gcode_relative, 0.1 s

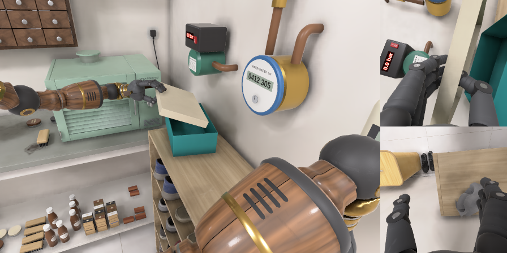R 699 -237 1114, 0 0 -100, 0 100 0, 126, tips 0 -75 145, 23 74 147, 0 74 147, -23 74 147. L 681 522 1171, 81 -57 14, 4 -20 -98, 0, tips 0 18 142, 23 2 145, 0 1 144, -23 3 144. Camera 428 -353 1518, 35 79 -50, 92 -39 3

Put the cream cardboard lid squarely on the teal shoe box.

T2 G91 G1 X0.4 Y0.1 Z-0.4
